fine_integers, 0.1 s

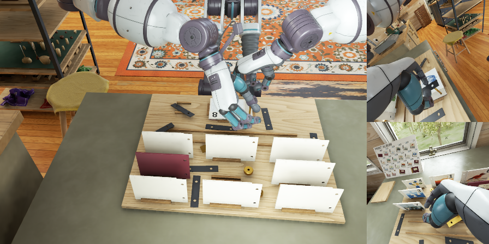R 765 54 155, -11 69 -72, 94 -16 -30, 15, tips 21 40 153, 30 77 154, 6 76 154. L 593 54 91, 0 1 -100, -5 100 1, 6, tips 24 -39 133, 27 -74 136, 9 -55 79. Base. Camera 1431 -30 772, -71 -11 -70, -11 99 -5
76481,5352,15489,-19327,-14559,-4595,1541,2119,4048,15259,2967,7662,15411,624,7596,15426,59318,5371,9108,829,-31389,-85,577,2435,-3859,13349,2660,-7409,13568,866,-5541,7855,0,0,0

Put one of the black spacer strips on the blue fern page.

79517,9684,16376,-17894,-16123,-6803,1515,2122,4047,15279,2965,7737,15391,625,7594,15421,59322,5396,9091,831,-31386,-70,0,2536,-4732,13002,2793,-6616,13200,869,-5544,7843,18,6,0
